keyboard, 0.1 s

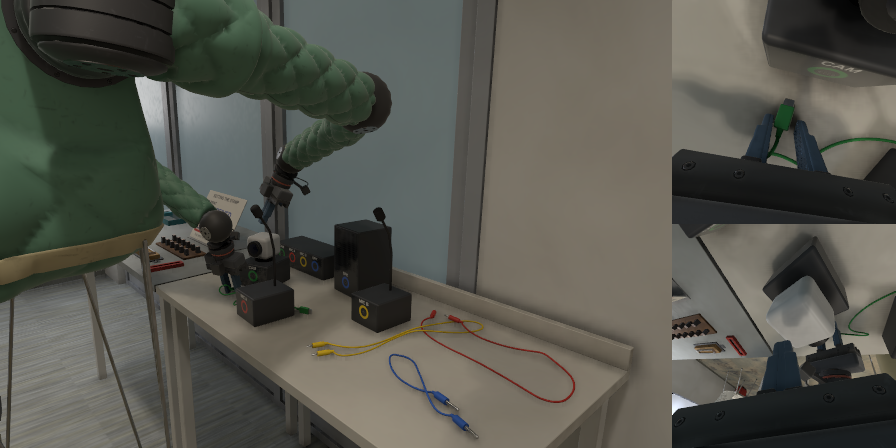R -219 342 1434, -44 90 5, 52 30 -80, 0. L -297 523 1324, 13 96 23, 88 -1 -48, 27. Base. Camera 539, 0 24 97, 100 0 0

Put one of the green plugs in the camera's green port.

-
